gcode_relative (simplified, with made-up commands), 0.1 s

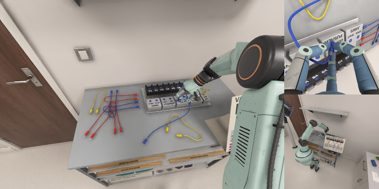R 503 -62 969, 5 48 -88, 61 68 41, 8, tips 0 -12 147, 10 7 147, -11 7 146. Base. Camera 52 202 1523, 67 -7 -74, -10 -99 0

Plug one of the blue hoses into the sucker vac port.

G91 G1 X5.2 Y-21.7 Z0.2 A-6.6 B-2.5 C1.0 S0.0
